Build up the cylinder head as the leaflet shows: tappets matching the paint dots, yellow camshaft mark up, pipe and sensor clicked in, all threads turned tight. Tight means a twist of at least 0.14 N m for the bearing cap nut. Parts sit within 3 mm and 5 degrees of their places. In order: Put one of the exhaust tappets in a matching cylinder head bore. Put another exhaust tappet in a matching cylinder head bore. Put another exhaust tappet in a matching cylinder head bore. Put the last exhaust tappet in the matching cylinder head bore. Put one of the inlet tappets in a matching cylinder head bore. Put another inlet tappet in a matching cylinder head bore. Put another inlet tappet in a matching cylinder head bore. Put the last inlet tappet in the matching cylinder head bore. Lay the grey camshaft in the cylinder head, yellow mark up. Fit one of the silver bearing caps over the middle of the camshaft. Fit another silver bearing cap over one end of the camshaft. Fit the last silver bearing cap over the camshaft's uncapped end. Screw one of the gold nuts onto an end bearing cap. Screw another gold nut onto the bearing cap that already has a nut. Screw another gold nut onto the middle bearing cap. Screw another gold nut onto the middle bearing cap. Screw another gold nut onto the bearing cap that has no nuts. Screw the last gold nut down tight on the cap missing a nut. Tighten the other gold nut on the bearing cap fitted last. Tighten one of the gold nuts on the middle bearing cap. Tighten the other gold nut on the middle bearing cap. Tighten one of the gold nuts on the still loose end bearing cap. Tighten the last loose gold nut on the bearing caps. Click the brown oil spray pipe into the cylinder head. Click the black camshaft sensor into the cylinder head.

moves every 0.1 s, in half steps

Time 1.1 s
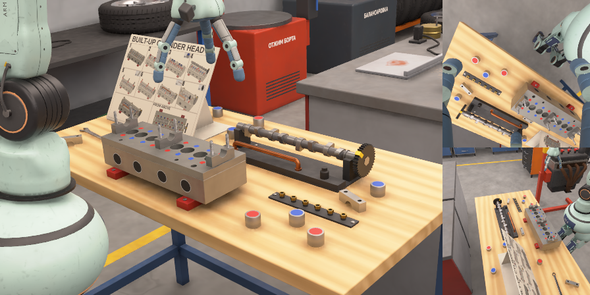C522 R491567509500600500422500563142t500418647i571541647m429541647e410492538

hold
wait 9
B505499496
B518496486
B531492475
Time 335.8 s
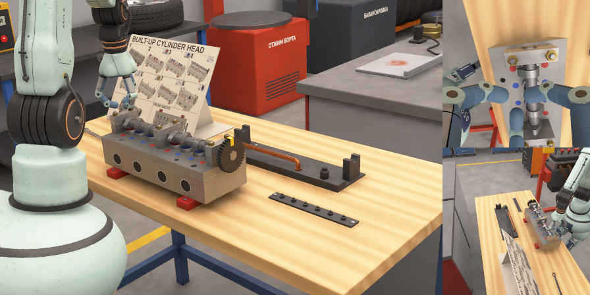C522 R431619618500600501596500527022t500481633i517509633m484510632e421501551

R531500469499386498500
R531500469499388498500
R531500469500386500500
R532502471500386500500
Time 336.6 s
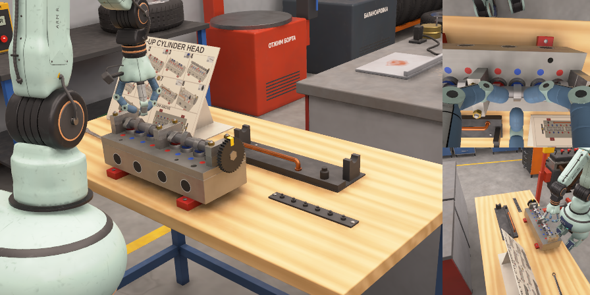C522 R445619605499600501458499591022t500481633i517509633m484510632e420499543

R532500471499384498500
R532500471499388498500
R531500469499386498500
R530502470499388498500
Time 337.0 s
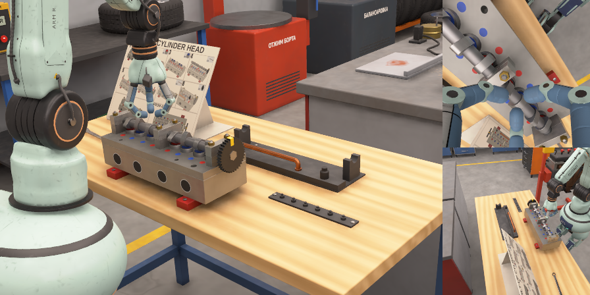C522 R452619598499600500404499527022t500481633i517509633m484510632e419499541

R525516476501406497500
R521530482501428497500
R512536491499460498500
R504534499
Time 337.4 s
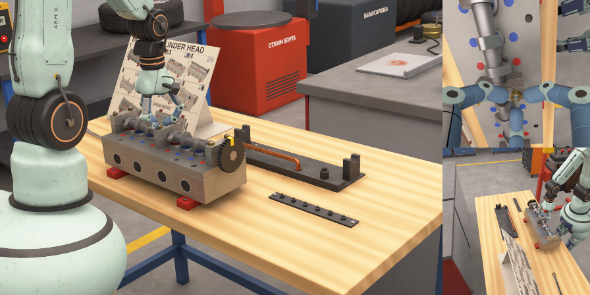C522 R456625595499600500401499483022t500481633i517509633m484510632e421499544

R500520500499498498500
hold
hold
hold
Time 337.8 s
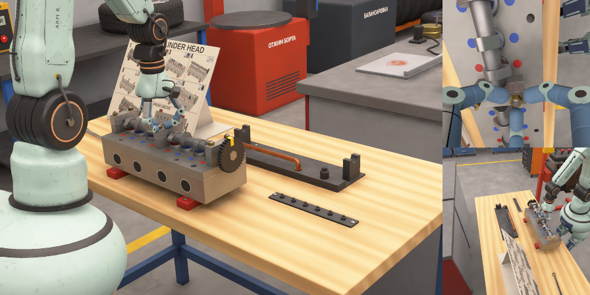C522 R456627595500600500401500483021t500481632i516509632m484510632e422500545

R499498498500480500500t500505500i496498500m504497500
R499496498500462500500
R500496500500472500500t500505500i496498500m504497500
R500498500t500499500i496498500m504498500
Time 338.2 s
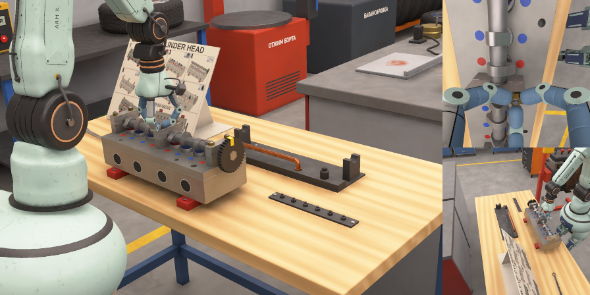C522 R456626595500600500406500465012t500486633i512507632m488507632e422500545

Ri496498500m504498500
R500500500500508500500i496498500m504498500
R500500500500546500500t500502499i498499498m502499498
R500500500500588500500t500506497i494497495m506497495
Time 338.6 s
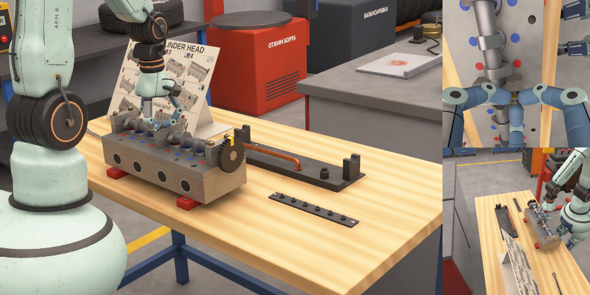C522 R456626594500600500401500488010t500485632i510505632m490506633e422500545

R500502500500608500500t500508495i491495492m509495492
R500502500501610502500t500507496i490495493m510494492
R500500500501610502500
R500500500499612503500i492494494
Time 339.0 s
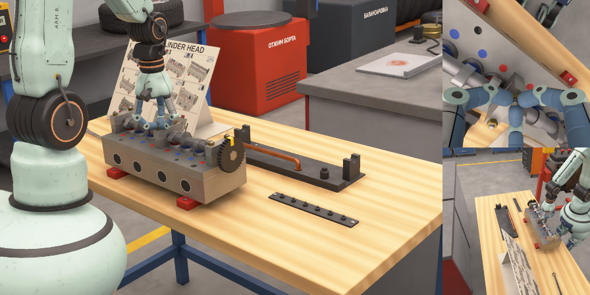C522 R456626595500600501425499566008t500487632i509506631m489505632e422500544

R500500500498610501500m511495492
R501500497500612500500
R499500498500612500500
R499500498501612502500
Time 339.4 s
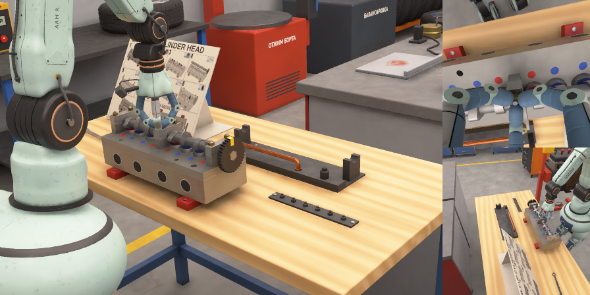C522 R456626595500600500500500600008t500487631i509506632m489506632e422500545

R499500498501610502500
R499500498498610501500
R499500496498610501500
R499500496501610502500
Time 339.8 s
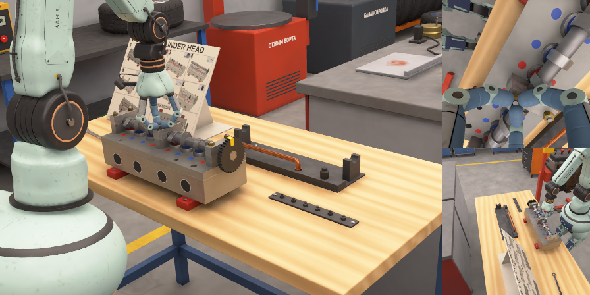C522 R456626595500600500575500566008t500488631i509506632m490506632e422500545

R497500497501610502500
R497500497500610500500
R497500499500612500500
R497500499500612500500
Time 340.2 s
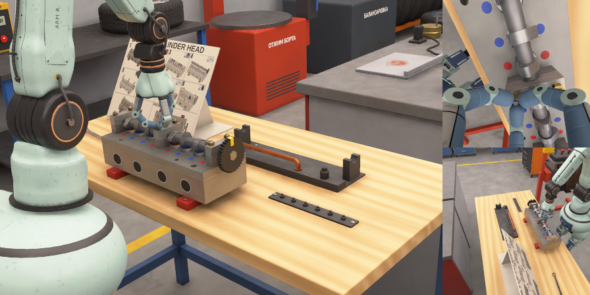C522 R456626595500600500599500489008t500488631i509506632m490506632e422500545

R497500499501610502500
R497500499501612502500m511495492
R496500499498612501500
R496500499498610501500
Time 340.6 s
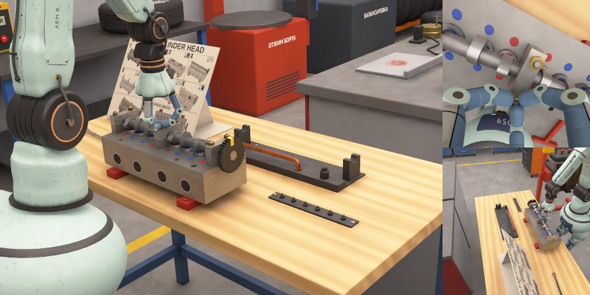C522 R456626595500600500557500418008t500488631i510507632m491506632e422500545

R497502499500610500500
R498502501500610500500
R498500501500608500500
R498500501500602500500
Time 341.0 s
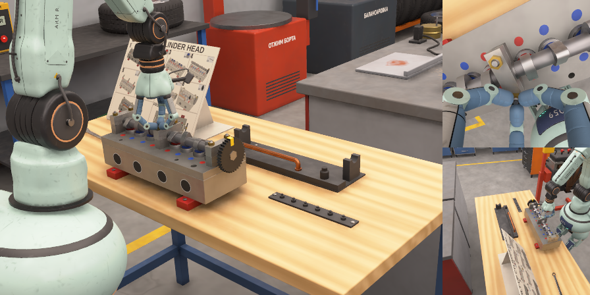C522 R456626594500600500478500402007t500487631i510506632m491506632e422500545

R498502501501564502500
R498500501500522500500
hold
hold
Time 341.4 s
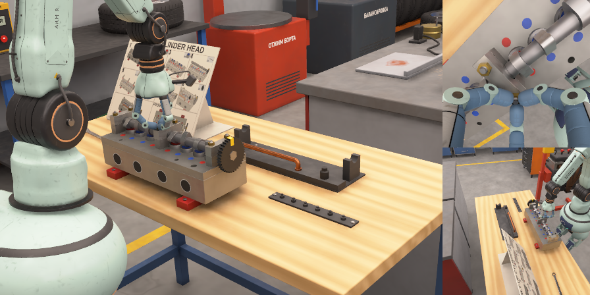C522 R456626594500600500460500408008t500487631i510506632m491506632e422500544

Rt500504497i493495494m508497494
Rt500501499i497498498m503499498
Rt500499500i501501500m499501500
Rt500497500i503502500m497502500
Rt500496500i503502500m496502500
Rt500498500
Ri502501500m497501500
Rt500500501m498501501
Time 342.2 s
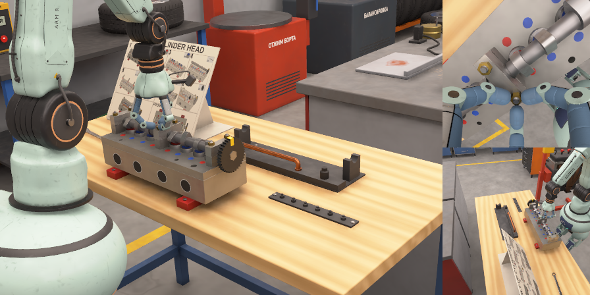C522 R456626595500600500460500408015t500484631i513508632m487508632e422500544

R500502500500492500500t500499501
R500502500500452500500m499500501
R500502500500408500500
R500502500500390500500m499500500
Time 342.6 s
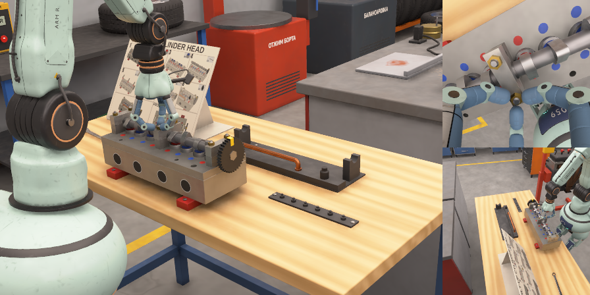C522 R455626595500600500496500400017t500483632i514508632m486508633e422500545

R500502500500386500500i501500500
R500500500500384500500
R500500500502384499500
R500500500502386499500
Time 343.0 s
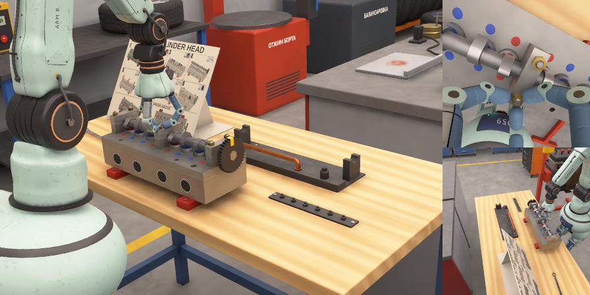C522 R455627595500600500574501432018t500483632i515508632m485509633e422500545

R502500499500384500500
R500500500500386500500
R500500500500386500500
R500500500501386497500
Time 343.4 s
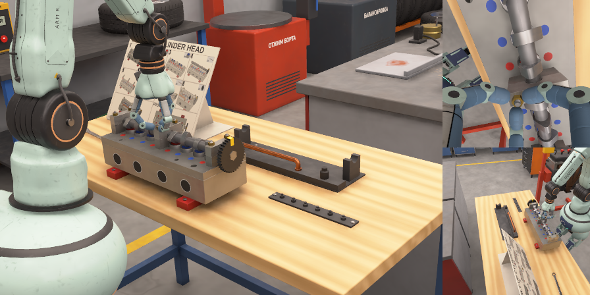C522 R456627594499600500599501514018t500483632i515508632m485509633e422500545

R500500500501384497500
R500500500500386500500
R501500502500386500500
R501500502500386500500
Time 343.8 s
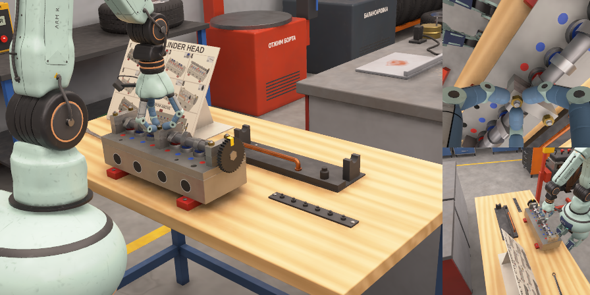C522 R456627595500600501552500586018t500483632i515508632m485509633e422500545

R500500500499388498500
R499500498499384498500
R500500500500386500500
R500500500500384500500
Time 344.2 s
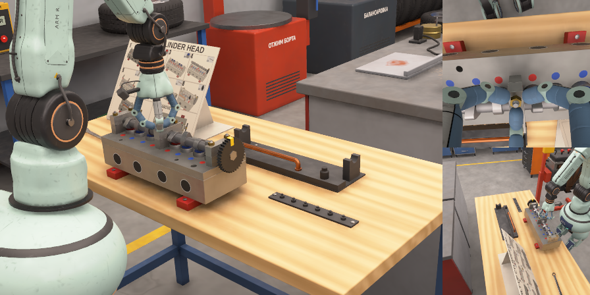C522 R456627595500600500468500595018t500483632i515508632m485509633e422500545

R500500500500384500500
R500500500502384499500
R500500500501386497500
R500500500499384498500
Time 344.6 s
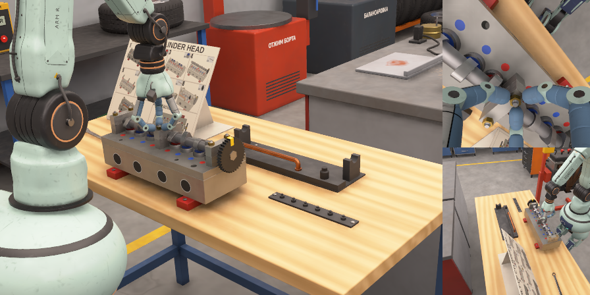C522 R456627595500600501407500536018t500483632i515508632m485509633e422500545

R500500500500392500500
R500500500500432500500
hold
hold
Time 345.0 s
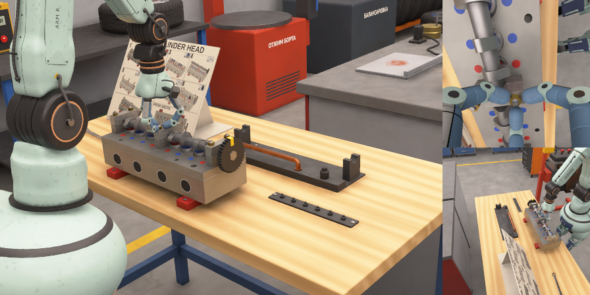C522 R456627595500600500401500485018t500483632i515508632m485509633e422500545

hold
Rt500505500i496498500m504498500
hold
R500498500t500505500i496498500m504497500
Rt500499500i496498500m504497500
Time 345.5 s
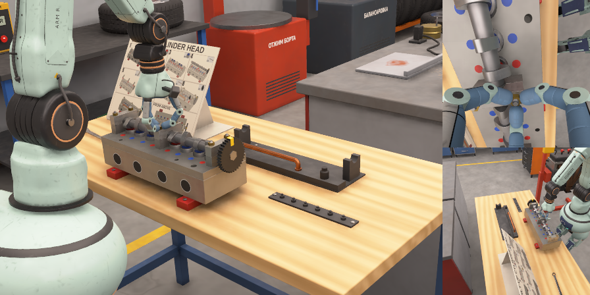C522 R456626595500600500401500485011t500486633i512507632m488507633e422500545

Ri496498500m502499500
Rt500505496i495497496m506497495
Rt500516489i484491485m517490484
Rt500522483i476486473m525486473
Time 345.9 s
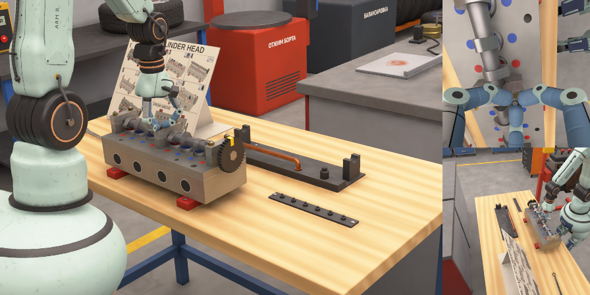C522 R456626595500600500401500485007t500487632i510505632m490506632e422500545

Ri476487475m524486475
Rt500520484
Rt500521483i475485473m525485473
Rt500523480i473484468m527483468
R500502500500522500500
R500502500500564500500
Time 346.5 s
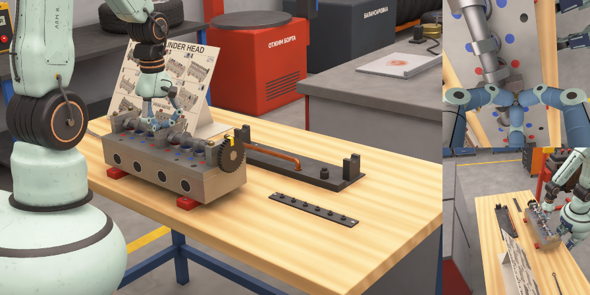C522 R456626595500600500400500498007t500488632i510506632m490506632e422500545

R500502500500594500500
R500502500501604502500
R500502500501604502500
R498502501498604501500
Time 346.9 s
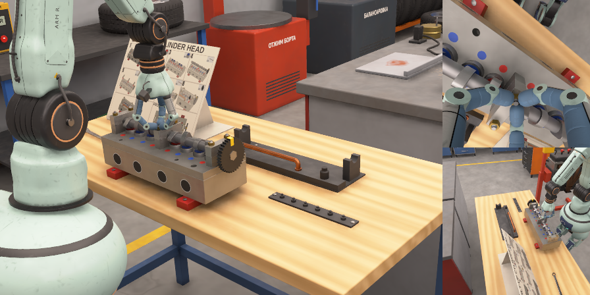C522 R456626595500600500428500569007t500488632i510506632m490506632e422500545

R498502501498602501500
R499502498501604502500
R499502498501602502500
R497502499501604502500
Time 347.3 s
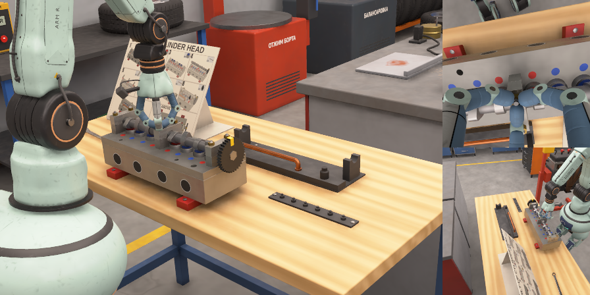C522 R456626595500600500497500600007t500488632i510506632m490507632e422500545

R497502499500604500500
R497500499500606500500
R497500499501604502500
R497502499501604502500
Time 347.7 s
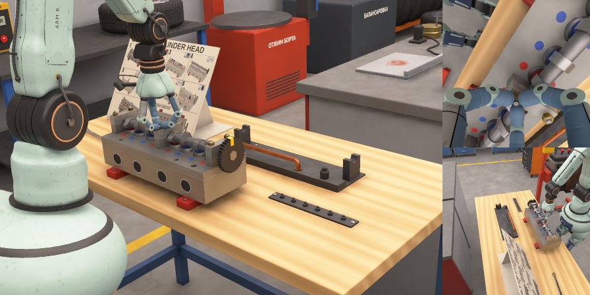C522 R456626595500600500569500572007t500489632i510506632m490507632e422500545

R497502499501604502500
R498500501500602500500
R498500501498604501500
R497500499501604502500
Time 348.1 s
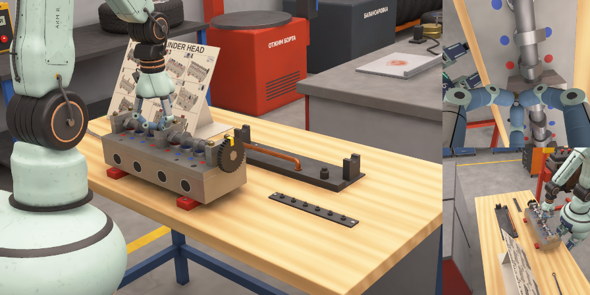C522 R456626595500600500600500502007t500489632i510506632m490507632e422500545

R497500499501602502500t500522481i473483467
R497500499500604500500
R498500501500604500500
R498500501500604500500
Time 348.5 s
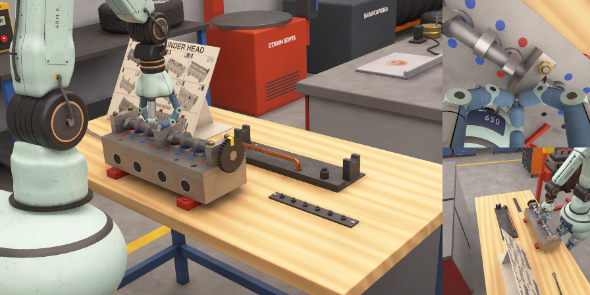C522 R456626595499600500572501431007t500489632i510506632m490507632e422500545

R498500501500596500500
R498500501500576500500
R498500501500556500500
R498500501500542500500
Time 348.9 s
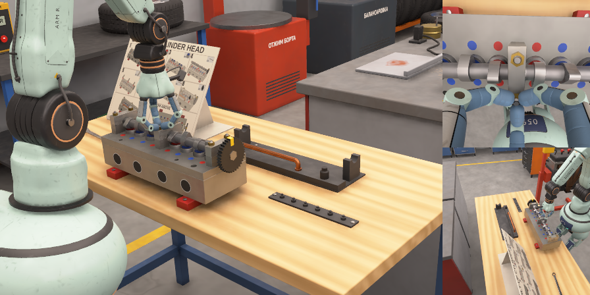C522 R456626595500600500528500404007t500489633i510506632m490507632e422500545

R498500501500524500500
R498500501500510500500i473483466m526481468
R498500501500504500500
hold
hold
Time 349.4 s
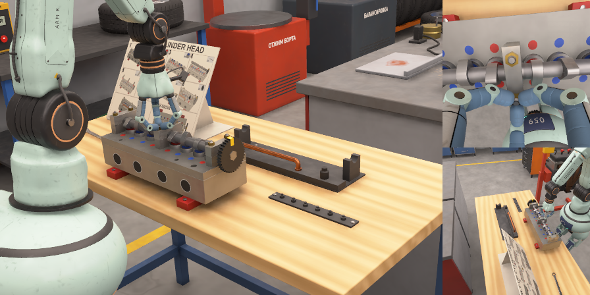C522 R456626595500600500521500402007t500488633i510506632m491507632e422500545

Rt500512491i483490485m515489486
Rt500500499i499500500m501500500
Rt500498500i502501500m498501500
Rt500496500i504502500m496502500
Rt500493500i505503500m493503500
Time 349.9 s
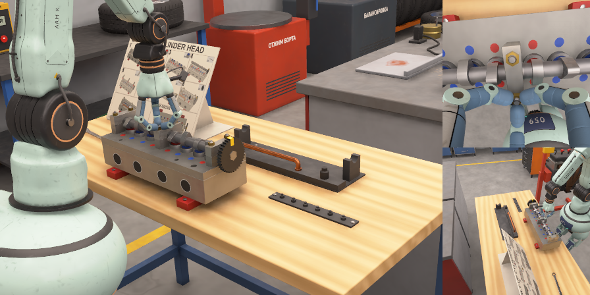C522 R456626595500600500520500402011t500486632i512507633m489508632e422500545

Ri505503500
Rt500497500i503502500m497501500
hold
R500488500
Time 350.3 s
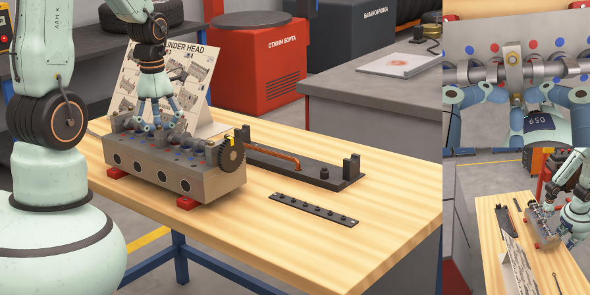C522 R456626595500600500520500402022t500481632i517510633m484510632e422500545

R500464500500498500500i499500500
R500456500500474500500
R503468503500434500500
R507486508500402500500t500501500
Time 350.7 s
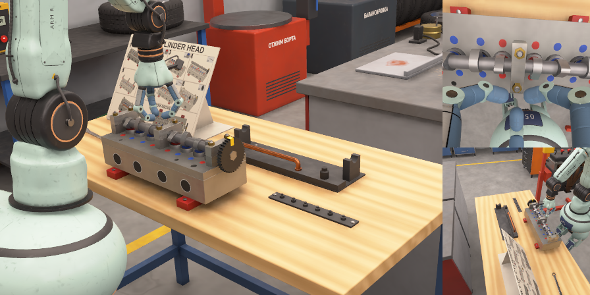C522 R456619595500600500543501410021t500481633i516510633m484510632e419499540

R510496509500388500500
R510500509499384498500
R507500508499384498500
R507500508500382500500
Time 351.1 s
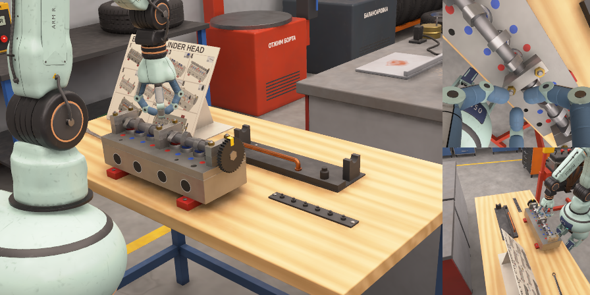C522 R458618597500600500597500475021t500482632i516510633m484510632e420499542

R507502508500384500500
R507502508500384500500
R507500508500384500500
R507500508500384500500
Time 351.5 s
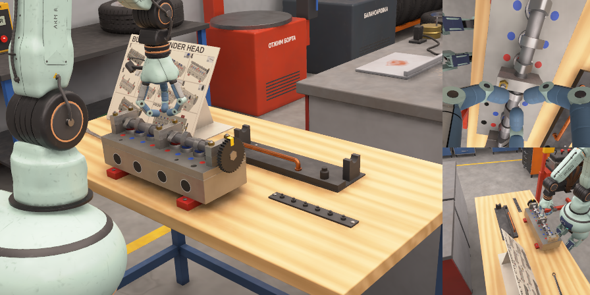C522 R459619599500600500581500559021t500482632i516510633m484510632e421499544

R507500508499384498500
R509500507499384498500
R507500508500384500500
R507500508500384500500
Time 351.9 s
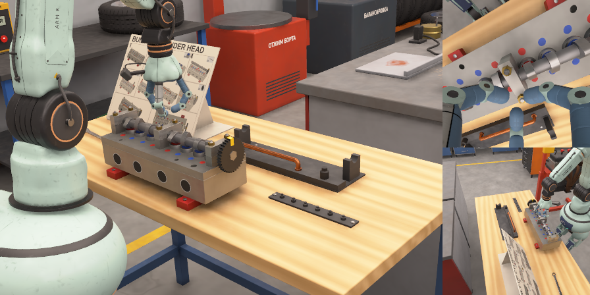C522 R461619600500600500505500600021t500482632i516510633m484510632e422500545

R507502508500384500500
R509502507500382500500
R509500507500384500500
R507500508500384500500
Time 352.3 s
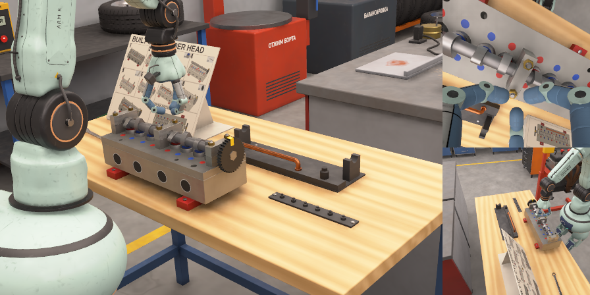C522 R463619602500600500425500566021t500482632i516510633m484510632e424500547

R507500508500386500500
R507508508502392499500
R506522506501412497500
R503532503499442498500
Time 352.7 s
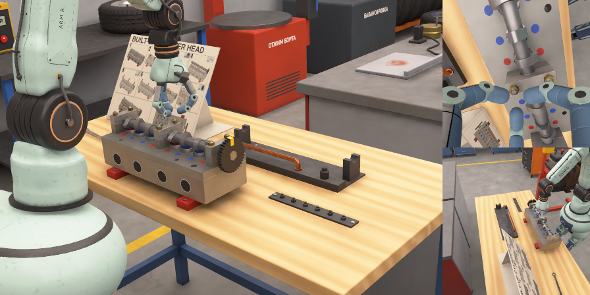C522 R464621604500600500400500494021t500482632i516510633m484510632e426501550

R501536504500474500500
R501530502
R499514498500500500500
R499502498
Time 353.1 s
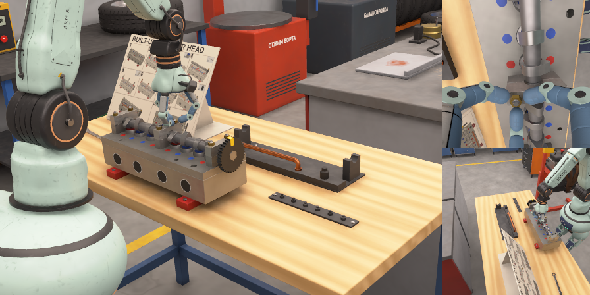C522 R465627604500600500402500482020t500482632i515509632m484510632e428503553

Ri501500500
hold
Rt500505500i496497500m504497500
R500498500
R500496500m504497500
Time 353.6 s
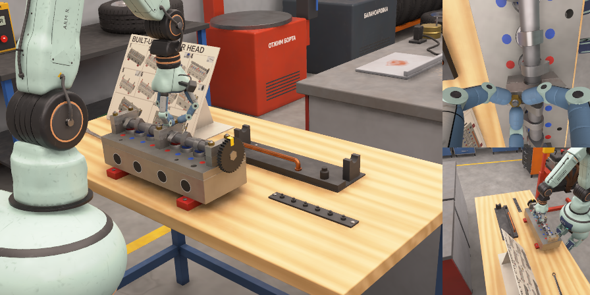C522 R465627604500600500402500483014t500485633i513508632m487508633e428503553

Rt500499500i496498500m504497500
Ri496498500m504498500
R500500500i498499500m501500500
R502500499500526500500t500504498i497498497m504498497
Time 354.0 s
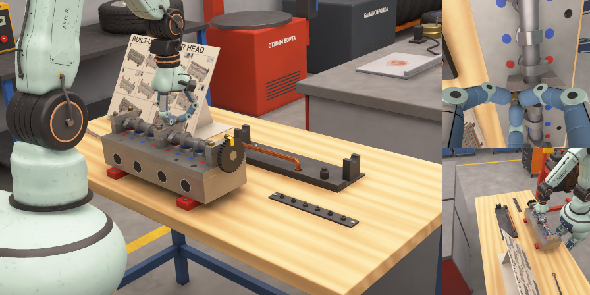C522 R464626604500600500402500483011t500484633i511506633m489506633e428503553

R503500501500572500500t500507496i493496494m508496494
R501500502500606500500t500509495i490494492m511494491
R500500500500614500500t500507496
R500500500500616500500
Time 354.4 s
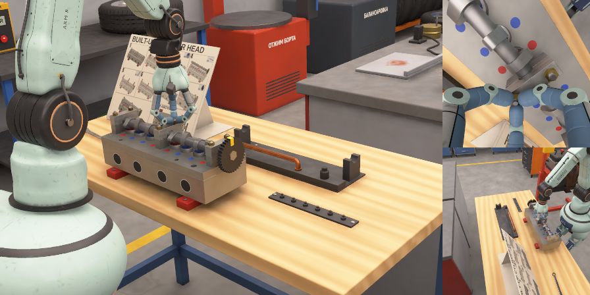C522 R465626604500600500413500550008t500487631i510506632m490506632e428503553

R500500500500616500500
R500500500501616502500t500506496
R500500500501614502500
R500500500500616500500
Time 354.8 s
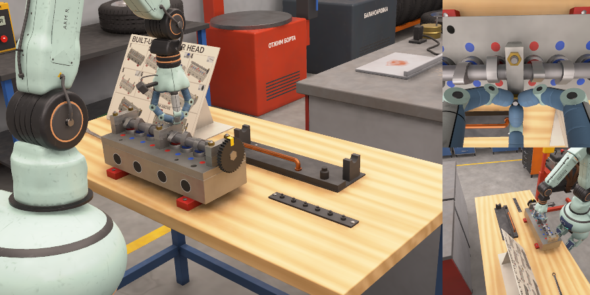C522 R465626604500600500484500599008t500487631i509506632m490506632e428503553

R499500498500616500500
R499500498500618500500
R499500498500618500500
R499500498501614502500
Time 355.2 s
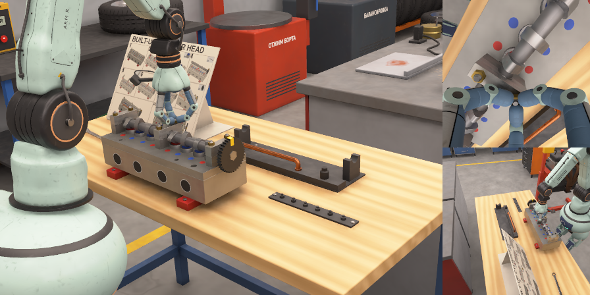C522 R465626604500600500566500575008t500487631i509506632m490506632e428503553

R499500498501616502500
R497500499500616500500
R497500499500616500500
R497500499500616500500
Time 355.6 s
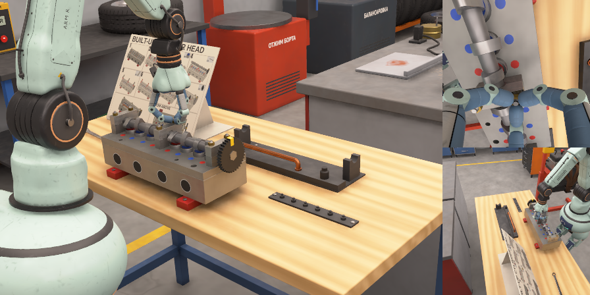C522 R465626604500600500600500496008t500488631i509506632m490506632e428503553

R497500499500616500500
R497500499500618500500
R497500499500618500500
R498500501500616500500
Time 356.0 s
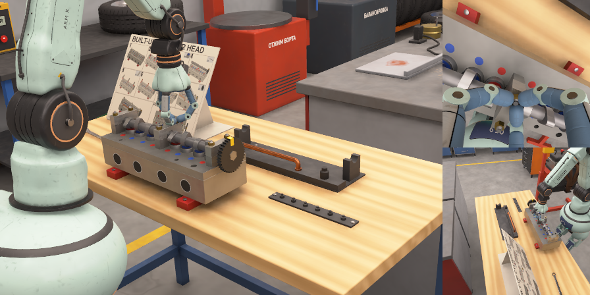C522 R465626604500600500559500420008t500488631i510506632m490506632e428503553

R498500501500614500500
R498500501500616500500
R498500501500618500500
R498500501500590500500
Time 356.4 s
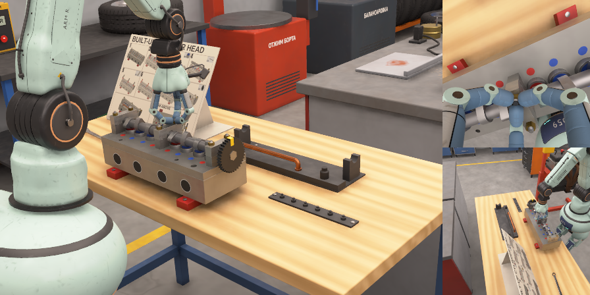C522 R465626604500600500476500403008t500488631i510506632m490506632e428503553

R498500501500544500500
hold
Ri490495493m511495492
hold
Rt500503498i495497496m506498496
Rt500499500i500499500m500499500
